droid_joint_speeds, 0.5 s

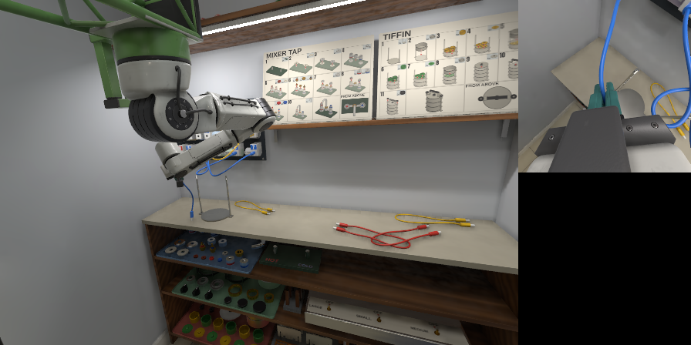R joints 18 90 -127 138 9 -77 88, 707 310 215, 64 44 -63, 71 -64 28, 9. Torso joints 459. Base. Camera -93 -369 476, 90 34 -26, 34 -94 -7

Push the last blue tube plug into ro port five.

[-0.23, -0.18, -0.04, -0.35, -0.03, 0.08, 0.03, 1.00, 0.000, 0.000, 0.000, 0.000]
